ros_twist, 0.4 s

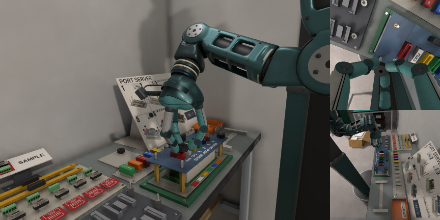R 211 -157 131, -1 -5 -100, -89 -46 3, 18, tips 0 -20 152, 9 5 148, -19 11 152. Base. Camera 415 270 320, -35 -91 -22, -93 37 -3

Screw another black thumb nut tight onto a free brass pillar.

twist: {linear: {x: 0.004, y: -0.002, z: -0.056}, angular: {x: 0.08, y: 0.02, z: 0.00}}
gripper: {position: 0.003}
thumb: {thumb_x: 0.000, thumb_y: 0.000, thumb_z: 0.000}
index: {index_x: 0.003, index_y: 0.004, index_z: 0.002}
middle: {middle_x: 0.000, middle_y: 0.000, middle_z: 0.000}
cmd_vel: {linear: {x: 0.000, y: 0.000}, angular: {z: 0.000}}
